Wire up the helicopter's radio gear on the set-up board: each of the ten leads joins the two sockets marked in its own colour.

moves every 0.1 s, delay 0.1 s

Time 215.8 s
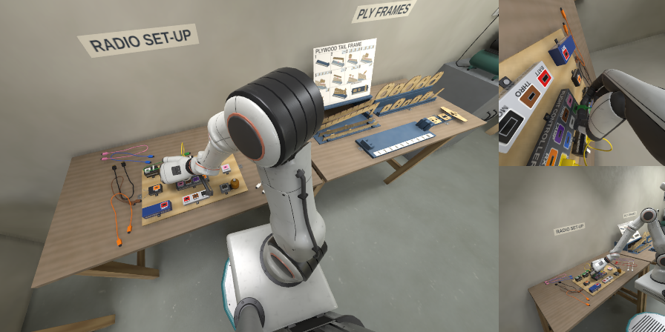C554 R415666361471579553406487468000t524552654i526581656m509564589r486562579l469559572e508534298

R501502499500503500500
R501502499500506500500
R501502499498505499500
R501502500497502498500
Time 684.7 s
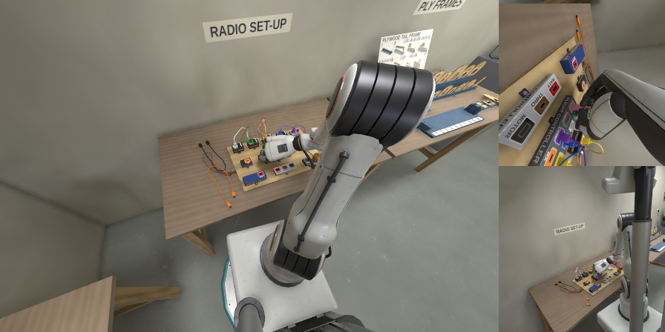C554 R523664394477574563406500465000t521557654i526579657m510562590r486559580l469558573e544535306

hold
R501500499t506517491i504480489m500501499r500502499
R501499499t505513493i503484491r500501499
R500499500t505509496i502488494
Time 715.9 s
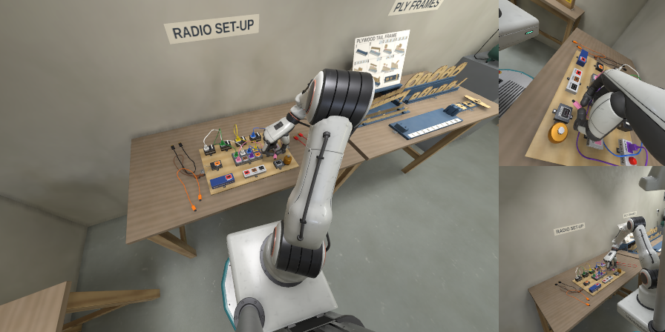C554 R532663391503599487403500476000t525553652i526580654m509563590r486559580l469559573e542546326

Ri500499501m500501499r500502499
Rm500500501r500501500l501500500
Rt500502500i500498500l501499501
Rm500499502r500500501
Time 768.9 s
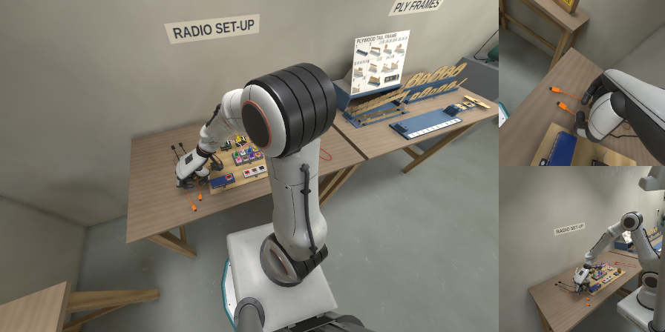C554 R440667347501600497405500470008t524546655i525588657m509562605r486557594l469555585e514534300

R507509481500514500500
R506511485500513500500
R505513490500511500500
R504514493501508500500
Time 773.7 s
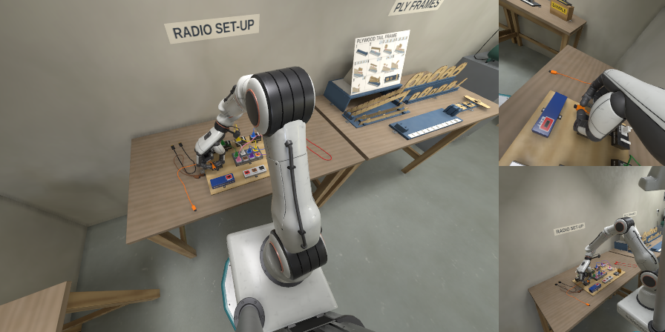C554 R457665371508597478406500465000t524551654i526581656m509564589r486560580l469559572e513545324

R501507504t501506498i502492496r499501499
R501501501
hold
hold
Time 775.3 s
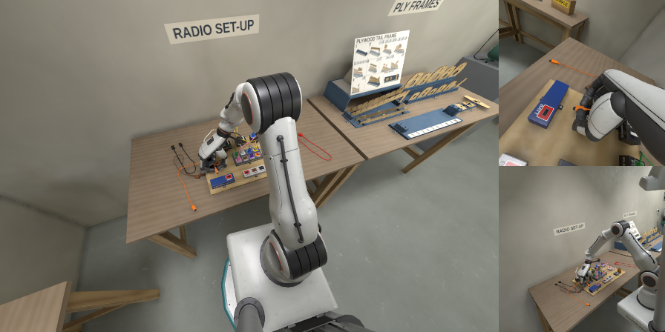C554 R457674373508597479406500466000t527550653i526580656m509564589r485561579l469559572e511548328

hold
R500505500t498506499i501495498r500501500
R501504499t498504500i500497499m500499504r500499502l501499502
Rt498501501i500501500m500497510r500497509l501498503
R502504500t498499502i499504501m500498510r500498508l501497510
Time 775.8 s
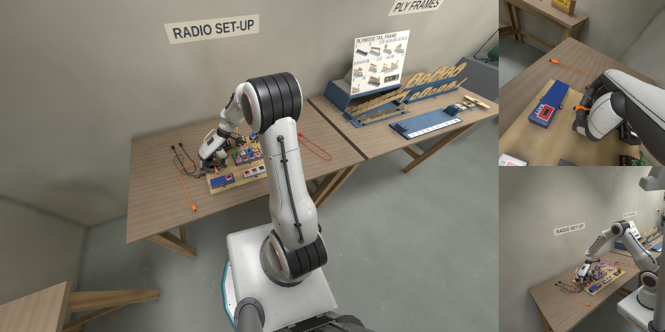C554 R457674373508598479406500466000t526550653i526580656m509562593r486559583l469558574e511548327

R502505500r500498511l501498506
R502505500i499503501m500500503l500499503
R501503500t497499501i500501500m500500503r500499504l500500502
Rm500500503
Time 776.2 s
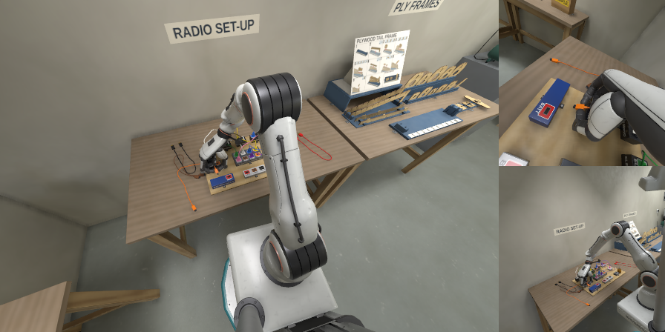C554 R458675373508597479406501466002t527550654i525585657m509561600r486557593l469556581e511548328

Rt496498501i500499500m500500503r500500501l501500502
Rm499500503l501500502
Rt495498501m499501503
Rl500499502
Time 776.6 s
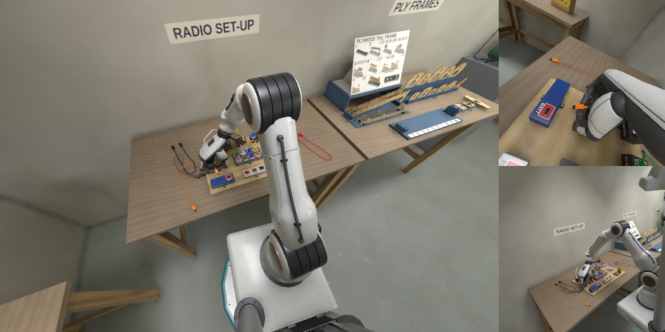C554 R458675373508597479406501466002t526550654i525585657m509561604r486557594l470556584e511548328

Rt495498501
hold
Rt495498501m500500501
Rt497502501i500496499
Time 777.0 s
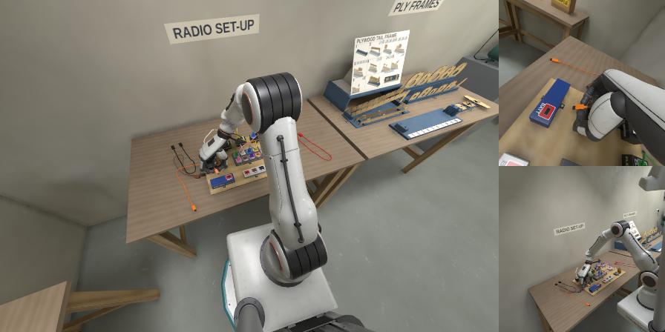C554 R458675372508597479406501466002t525550654i525585657m509562605r486557594l469555585e511548328

Rt499504501i501494500
Rt499499500i500499499
Rt500508496i502490495m500501498r500501497l501501498
Rt501517491i504482489m500500495r500500496l501501496
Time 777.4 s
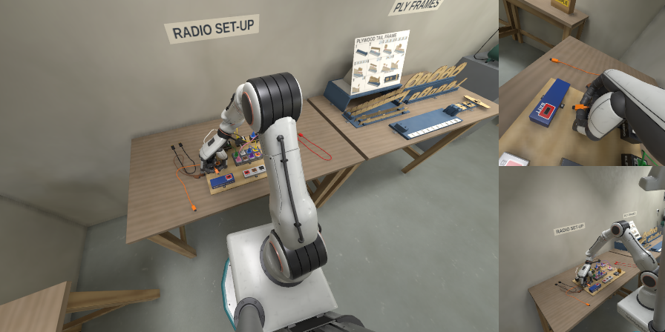C554 R458675373508597479406501466001t526551654i525584657m509561605r486557594l469555585e511548328

Rt501523489i504477487r500500496
Rt501523489m500500495r500500496l501501496
R501498499m500500496r500500496l501501496
R502495498m500500496r500501496
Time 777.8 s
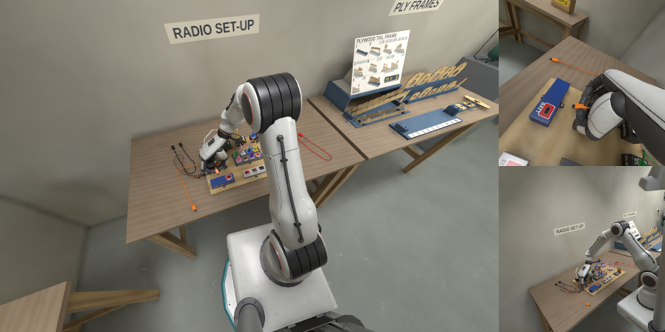C554 R458675372508597479406501466000t527552654i529580656m509562598r486557588l470557579e511548328

R502488496t501523488m500500496r500501496l500501497
R502480495t501521489i501481489m500500496r500501496l500501497
R502473496501499501500t501517492i500485492m500500496r500501496l500501497
R503470499502500502500t500512495i500489495m500500496r500501496l500501497
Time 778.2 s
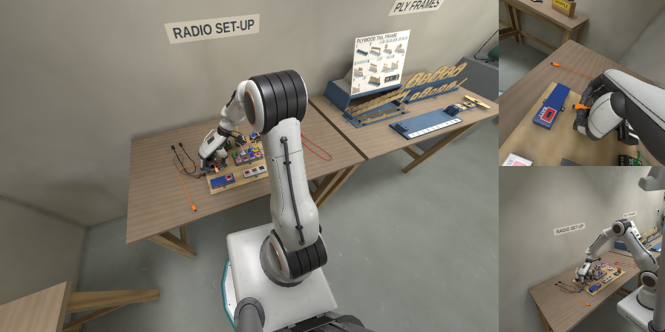C554 R459668371508598480406500465000t525552654i527581656m509562593r486558583l470558575e513545323

R503467501507501504500t500513494m501501496r499501496l500501497
R502468502512501506500t501512495r499501497
R502474504516501509500t501514493i502487493m500502498r499502499l500501499
R502483505519501510500t501511495i501490495r500502499
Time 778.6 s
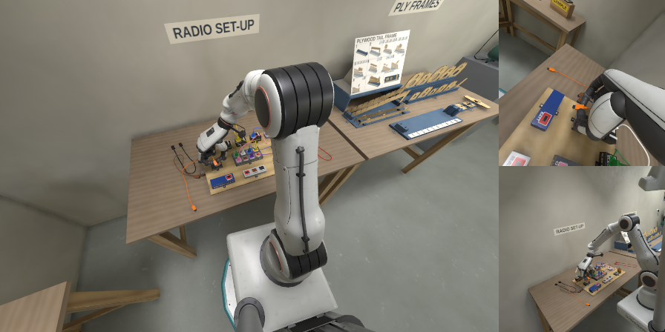C554 R459656373500600493406498467000t525552655i526581657m510563589r486559579l469559572e517538314

R502490506519501511500t501512494i502489494r500502499
R502494505518501510500i502489494
R502498505517502509500t502514493i503487493m500500501
R501501505516502509500t501512495i502489494
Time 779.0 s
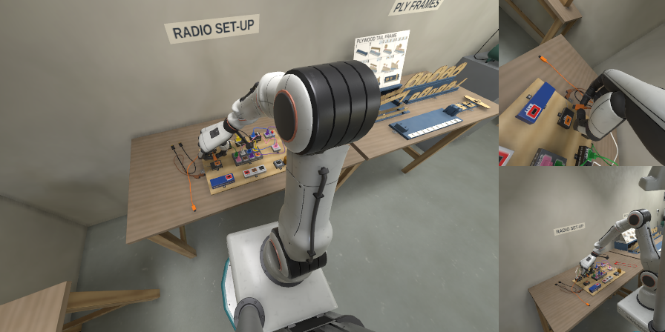C554 R458652378483596524406492468000t525552654i526581656m509564588r486561579l469560572e524531298

R502503505515501508500
R502503505514501507500t501514494i501487493
R501505504514501507500t501511495i501490495m500500499
R501506504514501507500
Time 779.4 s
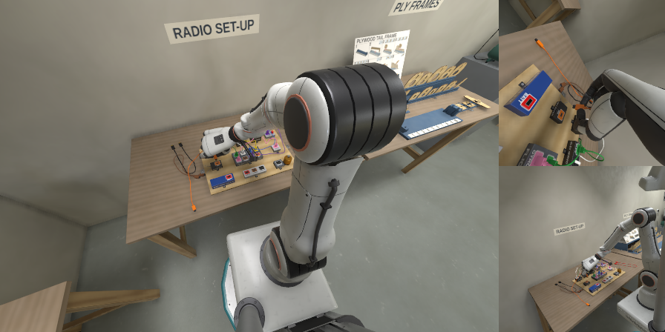C554 R458653381473585545406488467000t525552654i526581656m509564589r486561579l469560572e526530294

R501508504513500507500t501513494i502488494
R501510503512500507500t501512494i502489494
R501513503511501506500
R501516502510501505500t501512495
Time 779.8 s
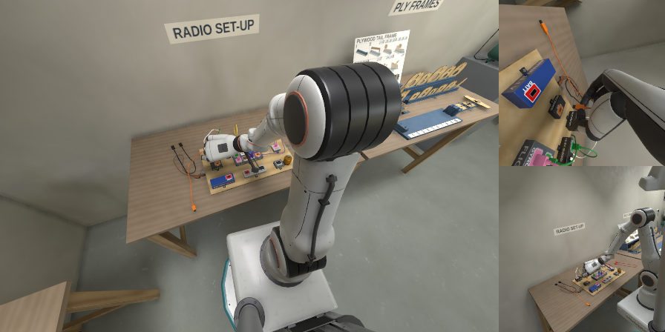C554 R458657384466573560407485466000t525552654i526581656m509564588r486561579l469560572e525531298

R501517502t501511496i502490495
R501515501502500501500t501512495i502489494m500500501
R501508500t501511495i502490495
R501502500
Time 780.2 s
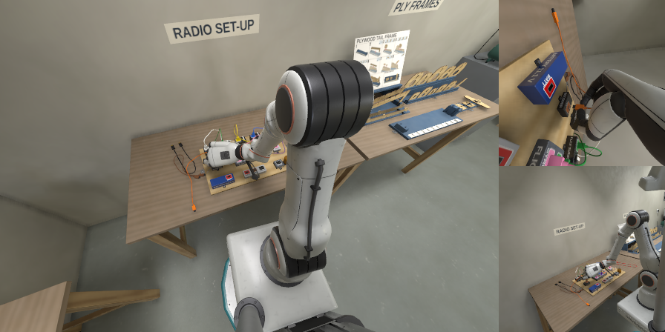C554 R458663385465569563407484466000t525552655i526581656m509564589r486561579l469560572e524533304

Rr500501500
hold
R500499499
hold
R500501500500502500500
R500505501500505500500
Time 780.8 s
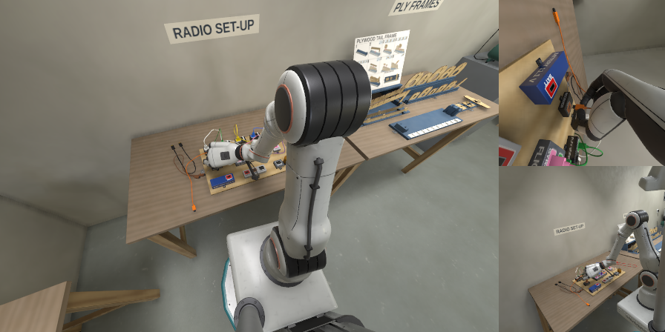C554 R458663385465569564407484466000t525552655i526581656m509564589r486561579l469560572e524534305

R501507500500505499500
R501505499
R501503499
R501503500
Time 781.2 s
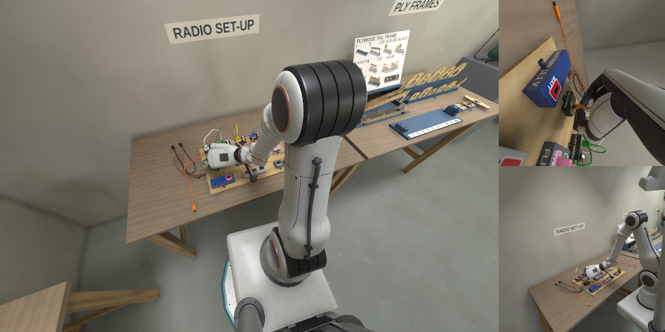C554 R458666385469569565405485471000t525552655i526581656m509564589r486561579l469560572e523534306

R501503500
R501503499t502513494i502487493
Rt503515493i503485492
Rt503517492i503483491
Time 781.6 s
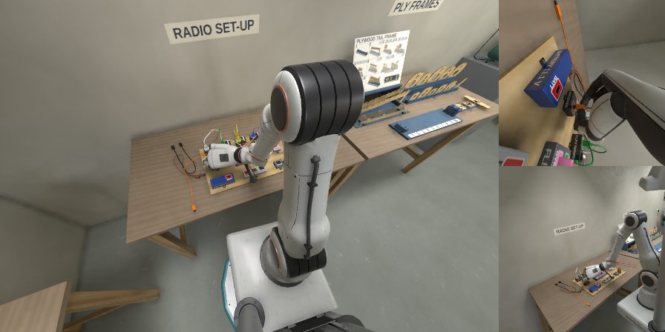C554 R458666386469569565405485471000t524552654i526581656m509564589r486561579l469560572e523534307

Rt504520490i504481489
R501501499t504523488i505478487
R501499499
R501498499
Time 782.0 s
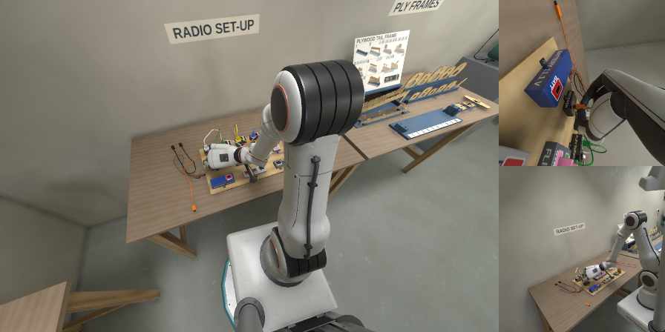C554 R458666386469569565405485471000t524552654i526581656m509564589r486561579l469560572e523534306

R501496499
R501496500t503518491i504482490m500500499
R499498501t502514494i503486493m500501497r499501498l500500499
Rt501510496i502490495m500501498
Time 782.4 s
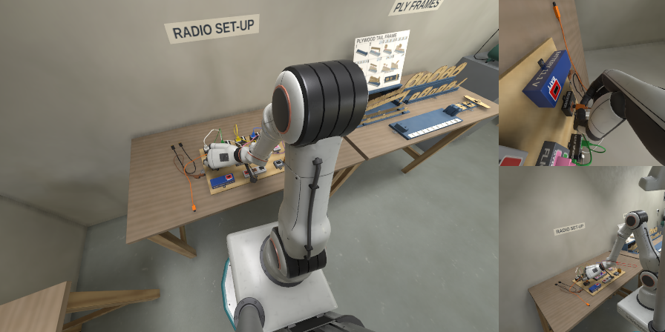C554 R458665385469569565405485471000t525552654i526581656m509564589r486561579l469560572e523534305

R499501501r499500499
R501503500m500500501r500500501l501500501
R501504499
R501503499
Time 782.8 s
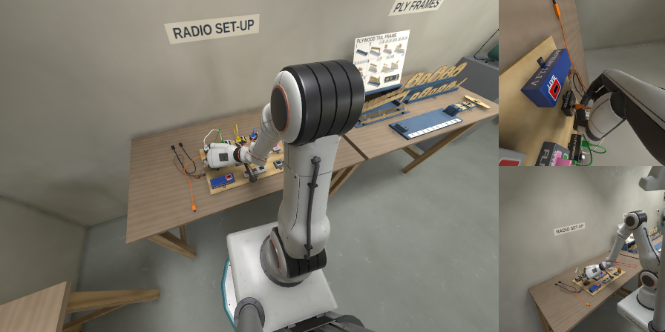C554 R458666386469569565405485471000t525552654i526581656m509565587r485561578l468560571e523534306

R501502499t502511495i502488494m500499501
Rt503514494i503486493l501499500
Rt503516492i503484491
Rt503519491i504481490
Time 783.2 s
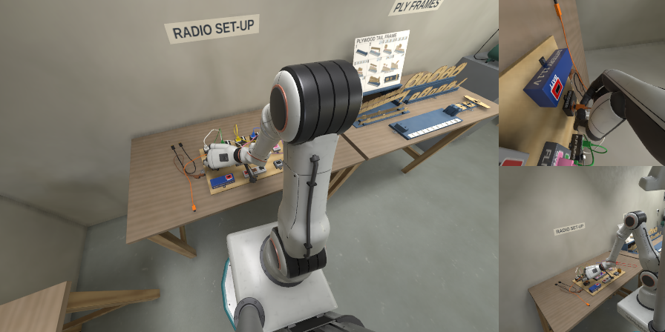C554 R458666386469569565405485471000t525552654i526581656m509564588r486562579l469560572e523535307

R500502499501502500500t503521489i504479488
R500502498504504498500t504522488i505478487
R500501498503505497500
R500502499498504497500
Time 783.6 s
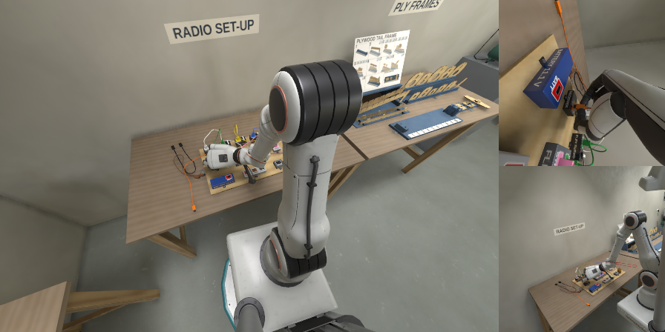C554 R458666386473567569404487474000t525552654i526581656m509564588r486562579l469559572e522534305

R501502499498500500500
R502502498500495504500
R502503498503491504500
R501503498505490501500
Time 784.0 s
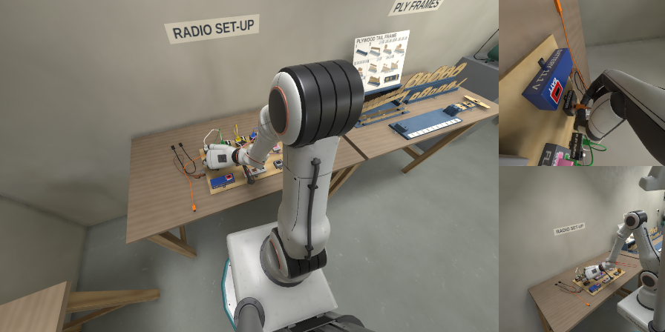C554 R458666386471568567405486474000t525553654i526581656m509564588r486562579l469559572e522534306

R500503498504494497500
R499504498501499494500
R499504498498503496500
R501504499497507501500
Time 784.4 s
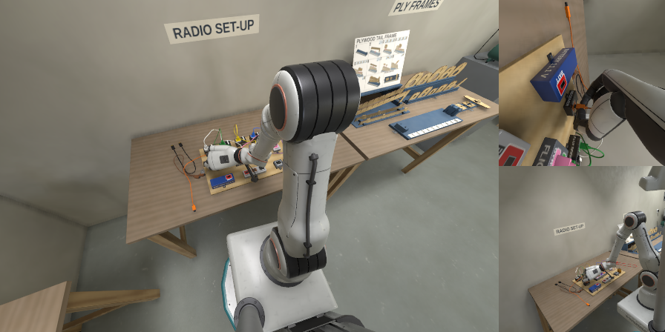C554 R457667386468566568407491465000t525553654i526581656m509564588r486562579l469559572e522535307

R502505499498506503500
R501506499
R501506498500499500500
hold
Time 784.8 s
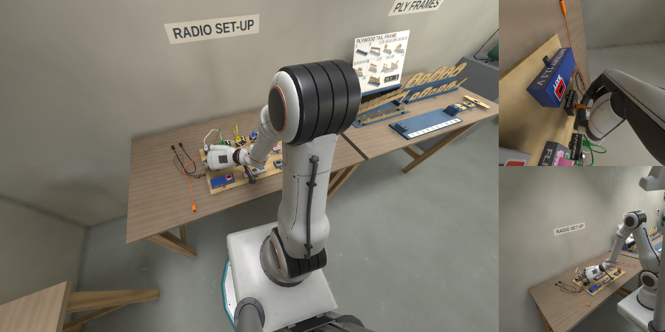C554 R458667386471567568405488471000t524553653i526581656m509564588r486562579l469559572e522535307

hold
R501504499500502500500
R501502499500503500500
R501503498501499500500
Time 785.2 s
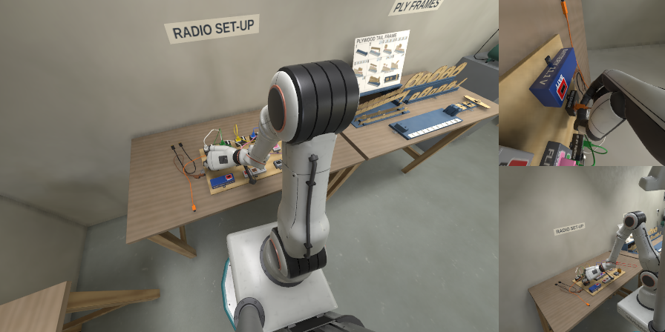C554 R458668386471567568405488471000t525553654i526581656m509564588r486562579l469559572e522535307

R501503499501495500500
R500504499500499500500
R500504499499505500500
R501504498500502500500
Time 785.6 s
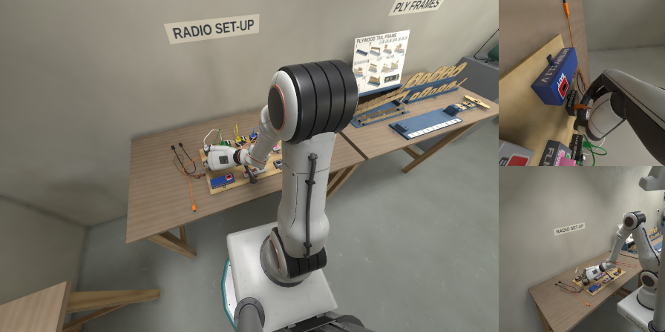C554 R458668386471567568405488471000t524553654i526581656m509564588r486562579l469559572e521535307

R501505499500497500500
R501505499
R501505499500500500500
hold
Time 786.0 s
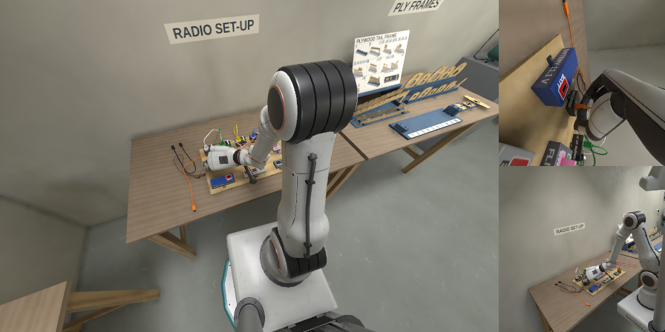C554 R458668386470567568406488469000t524553653i526581656m509564588r486562579l469559572e522535308

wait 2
R501506499
R501507499
R501508499
Rt504522489
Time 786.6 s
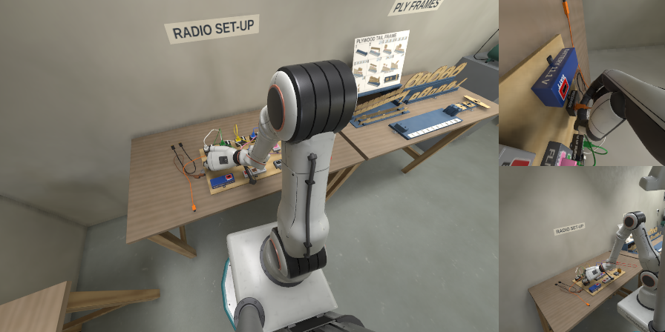C554 R458668386470567568405488470000t524553653i526581656m509564588r486562579l469559572e522535309

hold
hold
R501504499
R501500499
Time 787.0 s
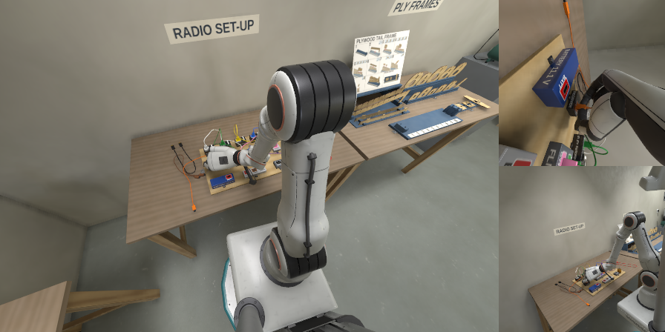C554 R458669386470567568405488470000t523553653i526581656m509564588r486562579l469559572e522535309

hold
hold
R501500499t504520489i504480489
R501499499t503516492i503484492
Rt502512494i502488494
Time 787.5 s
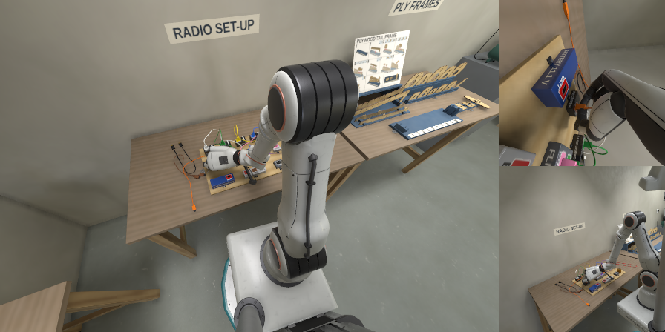C554 R458668386470567568405488470000t523553654i526581656m509564588r486562579l469559572e522535308

Rt502509496i502491496
R501498500t501504498i501495498m500501499r500500499l500501499
R501497500t501502499i501497499m500500501r500499500l501500500
Rm500499503r500499502l501499502
Rm500499504r500499503l501498503
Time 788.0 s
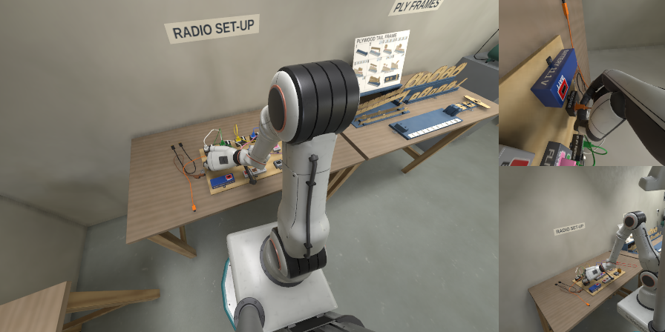C554 R458668386470567568405488470000t524551654i526582657m509564588r486561579l468560571e522535307

Rt500504499i500496498m500499503r500499503
hold
hold
R501499499
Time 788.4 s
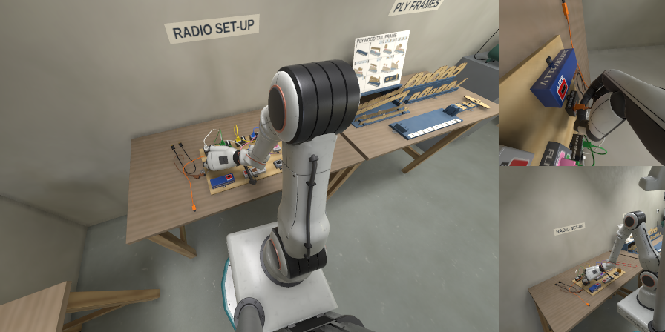C554 R458668386470567568405488470000t524551655i526582657m509563592r486560582l469558574e522535307

Rt500501499i500499499
R502499498t500499500i500501500
R502498497t500498500i500501500
R504496493t500498500i500502500
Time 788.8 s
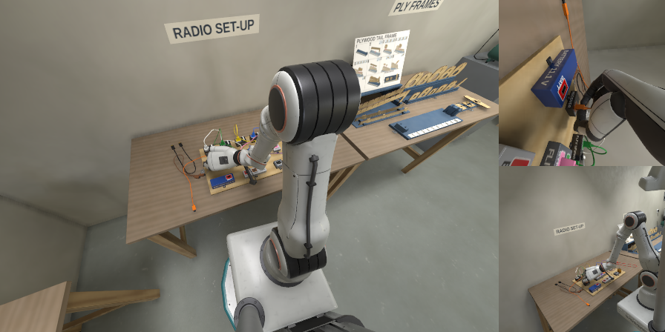C554 R458667385470567568405488470002t524550655i525584657m509563592r486560582l469558574e522534307

R506493488t500497500i500502500
R508487483t500496500i499504500
R508481481m500499504r500499503l500499502
R502479484502497500500m500499508r500500505
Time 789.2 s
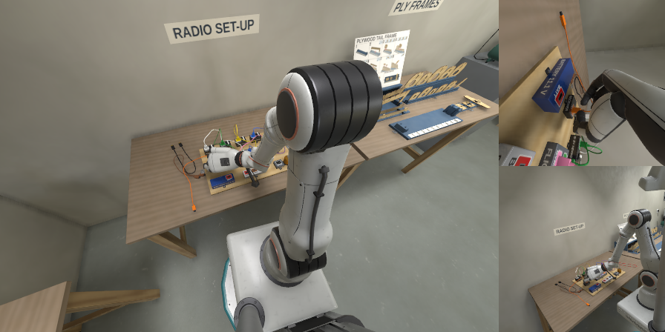C554 R461662379470567568405488470008t524546655i525588657m509562593r486559583l469557575e525531297

R495480489504492500500i500500499m500500509r500500505l502497505
R491484487505488500500m500500503r499500505l502497505
R490488482504487499500m500500503
R490491478503486499500m500500503r500500503l500500503
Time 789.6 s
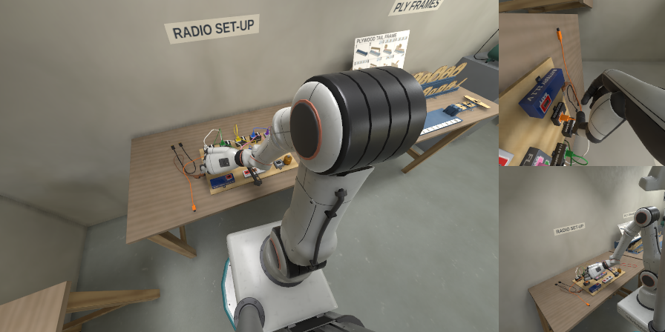C554 R458655373461563568410491457008t524545655i525588656m509562601r486559589l470554580e527530291

R491492480503486500500r500500503
R495495488502491501500m500500503l500501502
R498498496r500499502l500501502
hold
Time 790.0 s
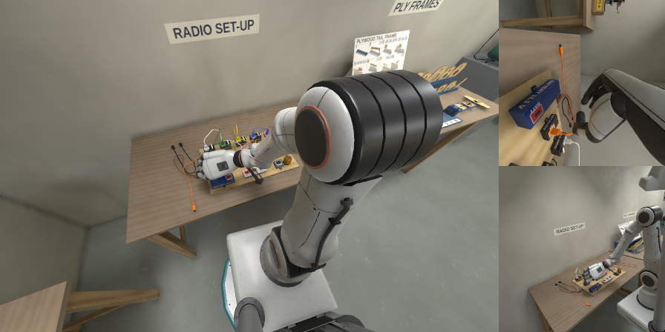C554 R454652366451560563418493444008t524545655i525588656m509561605r486559593l469555583e528529288

Rr500499501
hold
hold
B497503500
B488512500
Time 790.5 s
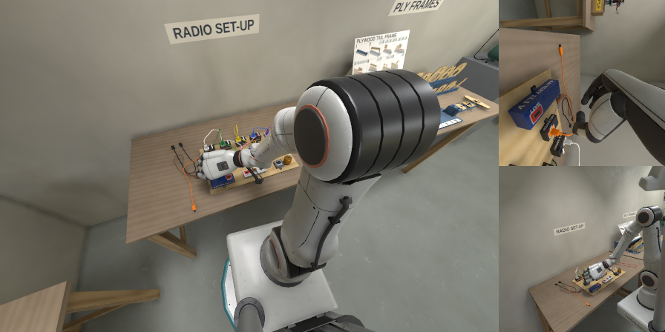C554 R454652366451560563418493444008t524545655i525588656m509561605r486558594l469555584e527529288

B478521500
B473526500
B476524500
B486514500
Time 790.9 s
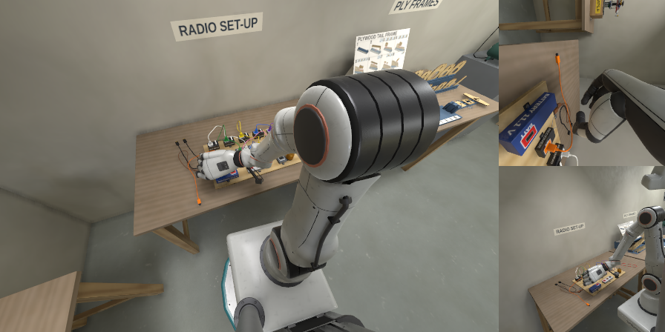C554 R454652366451560563418493443008t524545655i525588656m509561605r486558594l469555584e527529287

hold
hold
hold
hold
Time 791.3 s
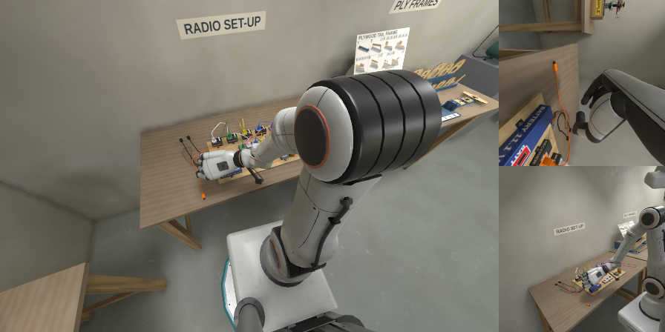C554 R454652366451560563418493444008t524545655i525588656m509561605r486558594l469555584e527529288

hold
hold
hold
R499495498498500499500
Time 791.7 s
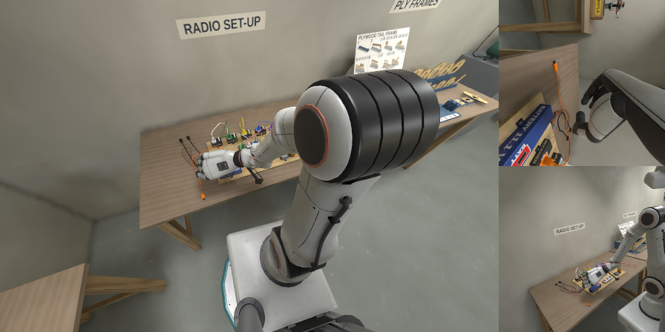C554 R454652366451560563418493444008t524545655i525588656m509561605r486558594l469555584e528529288

R498490497496500497500
R496489495493499494500
R494491493490499492500
R493492493489499491500
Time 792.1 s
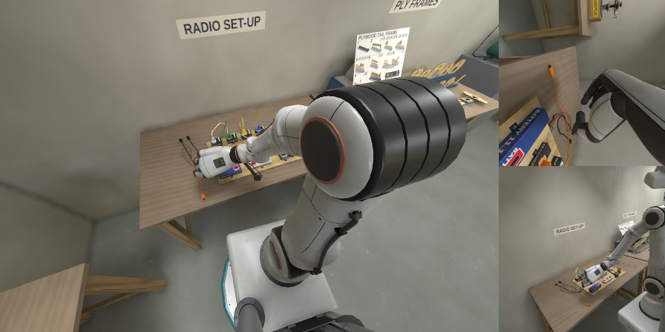C554 R452649364456570556418494444008t524545655i525588656m509561605r486558594l469555584e529528282

R493493493489499491500
R493493493489499491500
R493495492489499491500
R492496491488499491500
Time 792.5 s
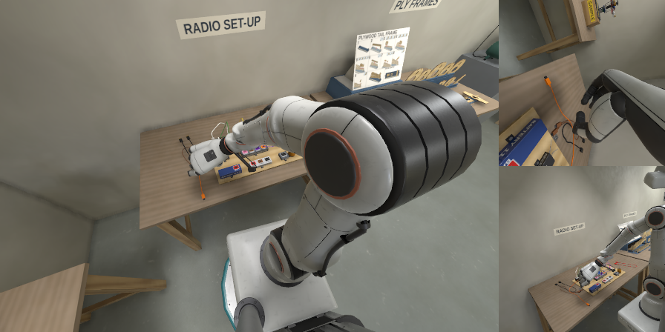C554 R449647359467584543418496443008t524545655i525588656m509561605r486558594l469555584e529528281

R492497491488500491500
R491497491488500491500
R490499491487499490500
R490503490485499489500
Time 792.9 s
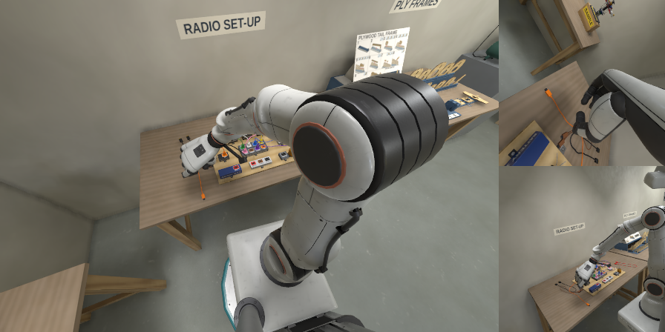C554 R446647354480595526418498443008t524545655i525588656m509561605r486558594l469555584e525529286

R490507489484499488500
R490513490485499489500
R490520491487499490500
R493528493490499493500
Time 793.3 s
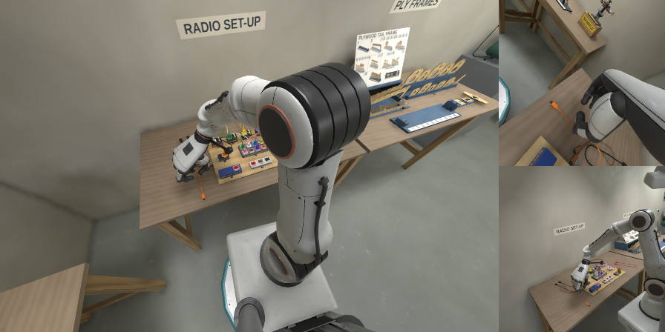C554 R442654349498600504419500441008t524545655i525588656m509561605r486558594l469555584e516533299

R496532495493500495500
R498529496
R499521498
R501510499
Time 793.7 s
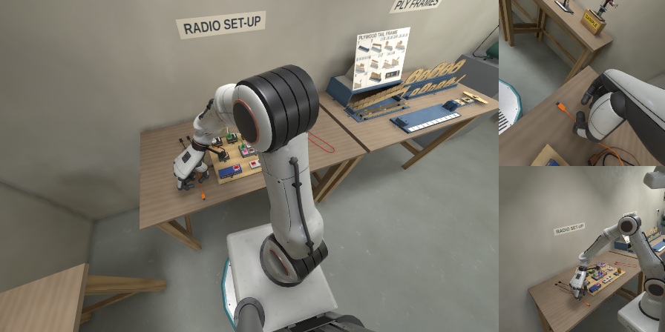C554 R441665347503600497419500441008t524545655i525588656m509561605r486558594l469555584e510537306

R502502500
hold
hold
R507504490500506500500
